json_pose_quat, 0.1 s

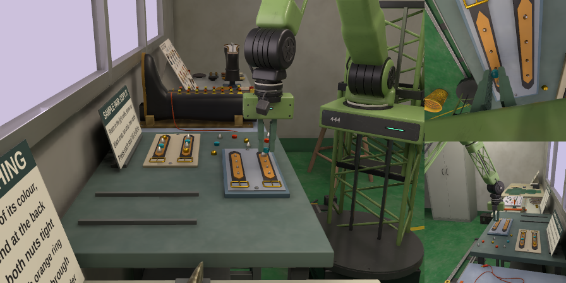R 782 18 845, 0 0 -100, 62 -78 0, 14. Base. Camera 1618 527 1181, -74 -60 -30, -63 78 0
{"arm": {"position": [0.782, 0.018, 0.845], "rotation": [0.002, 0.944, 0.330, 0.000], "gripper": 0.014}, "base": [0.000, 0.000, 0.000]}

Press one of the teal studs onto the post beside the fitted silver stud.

{"arm": {"position": [0.780, 0.016, 0.831], "gripper": 0.000}}
